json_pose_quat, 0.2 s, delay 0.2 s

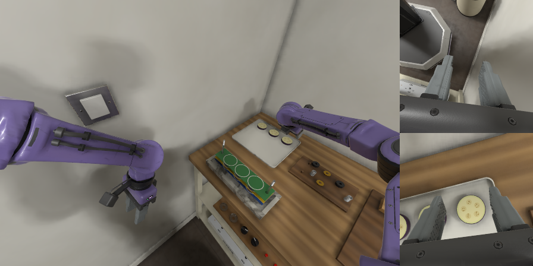R 669 -491 934, 32 -54 -78, -86 -51 0, 63. L 315 179 962, -29 29 -91, 71 71 0, 39. Base. Head -3 43. Camera 133 -4 1447, 73 -4 -68, -5 -100 0
{"right": {"position": [0.669, -0.491, 0.934], "rotation": [0.165, 0.819, -0.466, 0.291], "gripper": 0.063}, "left": {"position": [0.315, 0.179, 0.962], "rotation": [0.192, -0.374, -0.904, -0.079], "gripper": 0.039}, "base": [0.000, 0.000, 0.000], "head": [-0.052, 0.749]}

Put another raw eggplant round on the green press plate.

{"right": {"position": [0.668, -0.490, 0.892], "rotation": [0.163, 0.821, -0.462, 0.291]}, "base": [0.000, 0.000, 0.001]}
